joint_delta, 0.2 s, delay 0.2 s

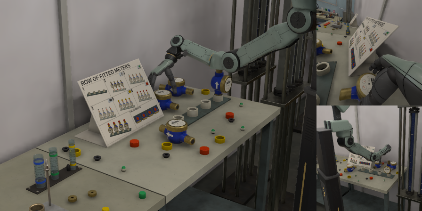R joints -15 48 52 41 -96 -51, 655 310 89, -34 6 -94, 20 98 0, 104, tips 19 -5 149, 28 118 150, 5 117 150, -16 118 145. Torso joints 650. Base. Camera -1325 1573 941, 79 -49 -37, -53 -85 0

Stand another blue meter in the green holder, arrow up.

R500497465498530474491t500503500i500495500m500497500r500497500 B500500500
